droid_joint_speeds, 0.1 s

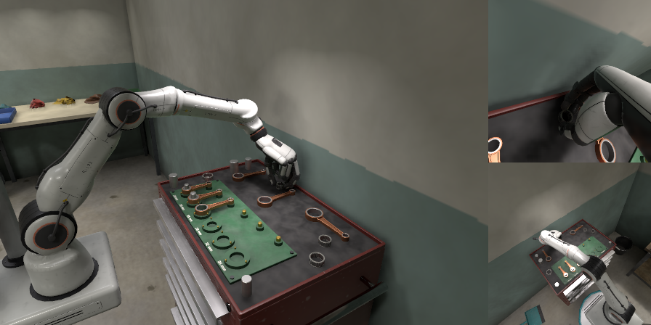R joints -8 35 72 -55 67 57, 798 5 24, 0 1 -100, 64 -76 0, 24, tips 21 43 176, 34 88 178, 9 89 177, -14 58 84, -30 58 76. Torso joints 475. Base. Camera 197 -810 562, 44 80 -41, 87 -48 -1

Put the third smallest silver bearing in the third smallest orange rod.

[0.01, -0.21, -0.01, 0.01, 0.21, -0.23, 0.93, -0.002, 0.010, 0.002, 0.000, 0.000, 0.000, 0.000, 0.000, 0.000, 0.000, 0.000, 0.000, -0.004, 0.004, -0.011, 0.000, 0.000, 0.000, 0.00]
